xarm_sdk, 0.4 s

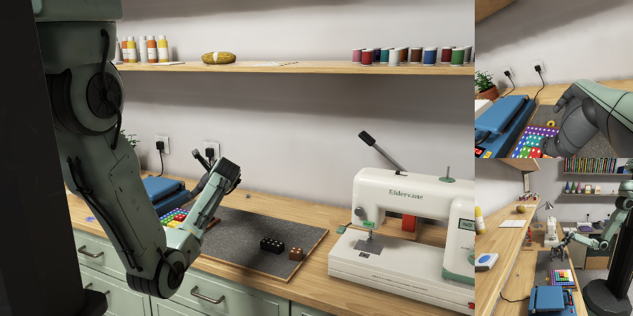R 707 97 150, 19 75 -64, 97 -24 1, 38, tips 19 17 149, 19 96 150, 8 52 89, -13 48 79. Base. Camera -400 -419 632, 90 31 -29, 31 -95 -4
arm.set_servo_cartesian([706.7, 96.8, 149.6, 179.4, -50.3, 76.5])
arm.set_gripper_position(281)
arm.move_thumb(19.1, 16.8, 148.5)
arm.move_index(19.3, 95.7, 150.3)
arm.move_middle(8.2, 52.4, 89.3)
arm.move_ring(-13.3, 48.4, 79.4)
base.move(0.0, 0.0, 0.0)

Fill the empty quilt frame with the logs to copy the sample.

arm.set_servo_cartesian([713.0, 69.2, 163.5, 179.6, -50.3, 76.5])
arm.set_gripper_position(286)
arm.move_thumb(19.1, 16.6, 148.5)
arm.move_index(19.3, 95.3, 150.3)
arm.move_middle(8.2, 52.8, 89.0)
arm.move_ring(-13.4, 48.4, 79.5)
